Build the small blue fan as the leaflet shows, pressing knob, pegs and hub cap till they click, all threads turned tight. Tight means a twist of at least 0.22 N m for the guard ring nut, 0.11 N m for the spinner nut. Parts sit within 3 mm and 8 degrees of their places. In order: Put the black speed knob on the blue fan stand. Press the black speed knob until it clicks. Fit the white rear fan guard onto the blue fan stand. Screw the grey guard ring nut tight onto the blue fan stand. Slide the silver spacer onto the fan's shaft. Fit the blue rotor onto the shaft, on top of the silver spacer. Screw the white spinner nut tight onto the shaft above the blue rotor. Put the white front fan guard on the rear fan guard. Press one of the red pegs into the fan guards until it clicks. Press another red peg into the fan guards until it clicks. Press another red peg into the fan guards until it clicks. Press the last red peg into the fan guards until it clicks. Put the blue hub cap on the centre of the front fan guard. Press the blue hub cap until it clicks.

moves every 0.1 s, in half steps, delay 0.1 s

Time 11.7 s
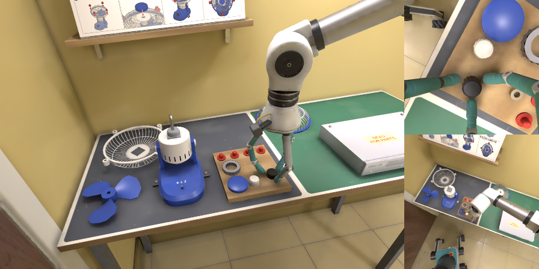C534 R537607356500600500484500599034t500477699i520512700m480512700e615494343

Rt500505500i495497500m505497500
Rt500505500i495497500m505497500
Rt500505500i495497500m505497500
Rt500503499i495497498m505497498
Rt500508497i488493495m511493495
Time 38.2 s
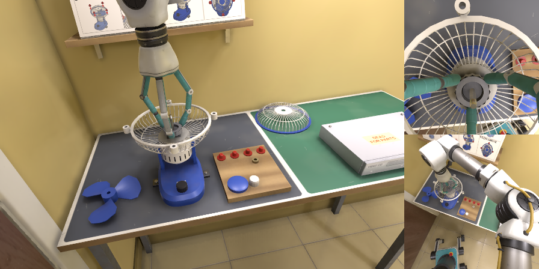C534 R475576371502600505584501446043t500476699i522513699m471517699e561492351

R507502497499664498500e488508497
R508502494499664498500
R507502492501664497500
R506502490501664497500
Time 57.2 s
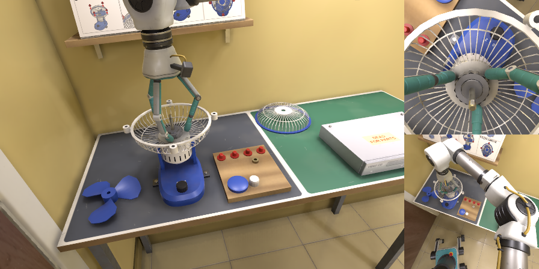C534 R476578369500600499403500476053t500468699i529511699m475524699e563498350

R522450501500492500500t500507501i491501501m503490501
R545448507500488500500t500511500i489498500m508490500
R578446521500484500500t500510500i495498500m510493500
R604446528500482500500t500505500i497498500m505497500
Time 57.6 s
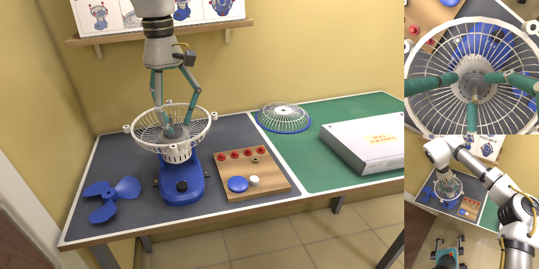C534 R478572369500600499404500473039t500474700i521512700m476514700e566495351

R623452531500480500500t500501500i499499500m501499500
R632468526500480500500t500505499i492495498m507496498
R632500517500478500500t500501500i499499500m502499500
R630532508500478500500t500505499i494496498m507496498
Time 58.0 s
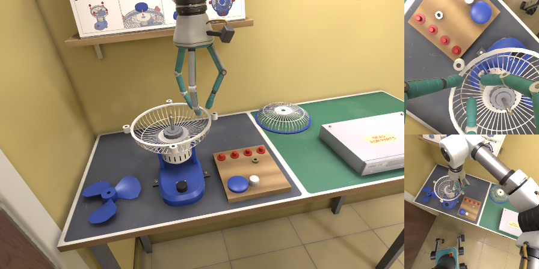C534 R493565374499600499407499464029t500479699i518510699m481511700e583491352

R617566496499476498500t500498501i503502501m498501501
R604588486501478497500
R587608479502478499500
R577616475500478500500t500499500
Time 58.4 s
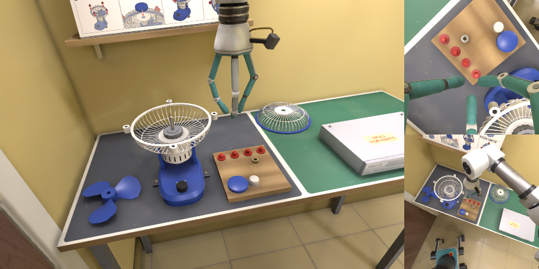C534 R516573375499600499413499451024t500481700i516509699m484509699e600493349

R562620473500476500500
R551616476500478500500
R534600482500482500500e516524488
R518576487500488500500
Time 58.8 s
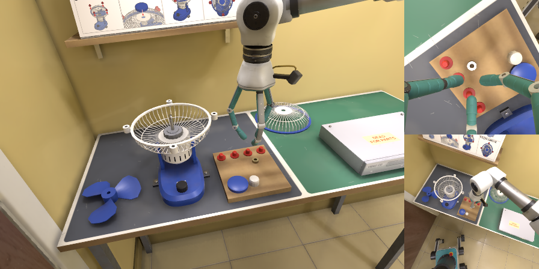C534 R526589372500600499419499442026t500480700i517510699m483510700e609499345

R507546492
hold
hold
hold
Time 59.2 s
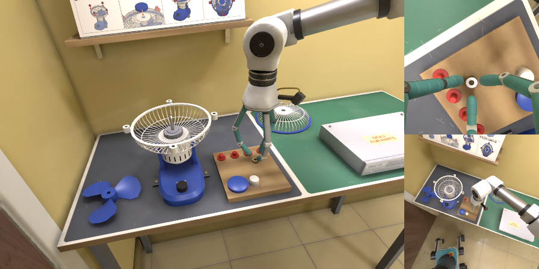C534 R529602370500600499423499437026t500480700i517510699m483510700e609501344

R499498498
hold
R499504498
R496514497502500499500
R495524498
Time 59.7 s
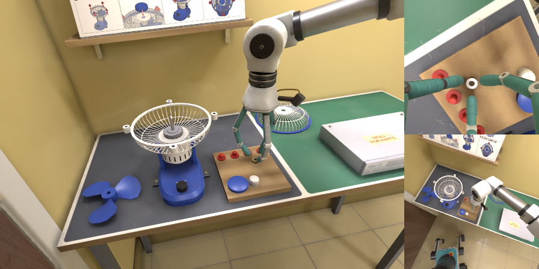C534 R529602371500600499423499437026t500480700i517510699m483510700e609501344

R495528498
R497524499
hold
hold
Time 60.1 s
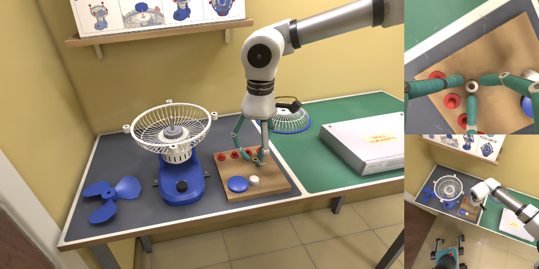C534 R528607371500600500423500437026t500480700i517510699m483510699e608503344

hold
Rt500505500i496498500m504498500
hold
Rt500505500m504497500
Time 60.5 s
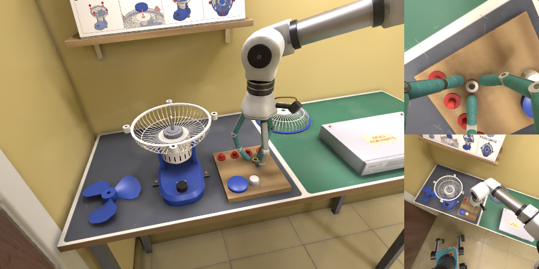C534 R528607371500600500423500437025t500481700i517510699m484510699e608503344

Rt500505500i496498500m504497500
R500504496t500505500i496498500m504497500
Rt500505500i496497500m499500500
Rt500503499i497498499m503498499
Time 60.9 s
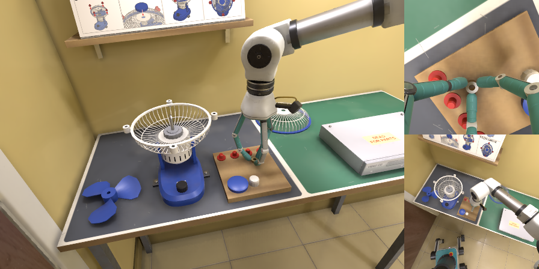C534 R528607371500600500423500437015t500487700i512507700m487508700e607503344

Rt500506498i492495497m509495497
Rt500506497m510494496
Rt500507498i492494497m509495497
hold
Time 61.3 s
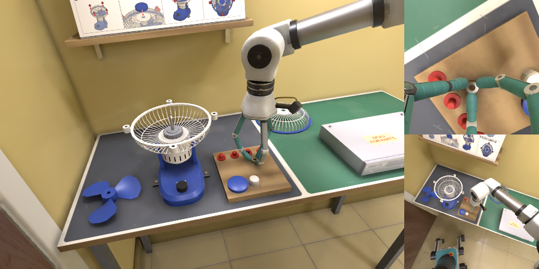C534 R528607371500600500423500437013t500488699i511507699m489506699e608503344

hold
R500482496500496500500
R497458495500490500500
R488422493500474500500
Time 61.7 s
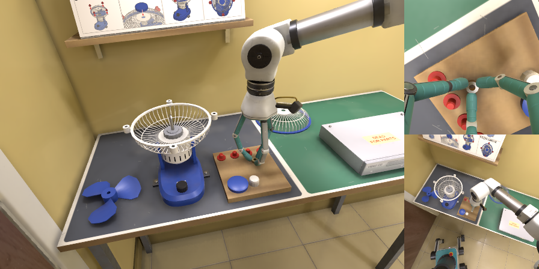C534 R528606371500600500423500436013t500488699i512507699m489507699e608503344

R477394489500458500500
R460376481500442500500
R448368478500432500500
R432368477500426500500
